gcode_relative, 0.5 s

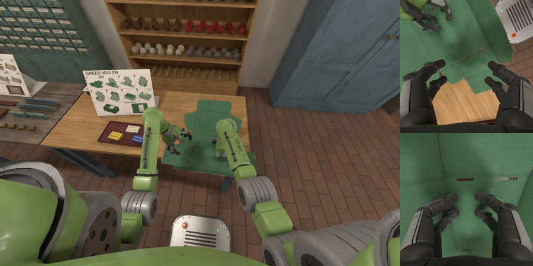R 516 -63 18, 0 0 -100, -100 0 0, 31, tips 18 -23 147, 18 24 147, -18 24 147, -18 -23 147. L 476 148 145, 13 -32 -94, -82 50 -28, 79, tips 18 48 146, 18 -47 147, -18 -47 147, -18 47 147. Base. Camera 103 9 811, 56 7 -82, 12 -99 0

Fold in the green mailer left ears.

T1 G91 G1 X-0.3 Y0.2 Z0.2 A0.0 B0.0 C0.0 S34.3
T1 M100 (index) 0.0 -0.1 -0.9
T1 M100 (middle) 0.0 -0.9 -0.1
T2 G91 G1 X80.2 Y38.9 Z-46.0 A-12.0 B-23.6 C-18.4 S79.4
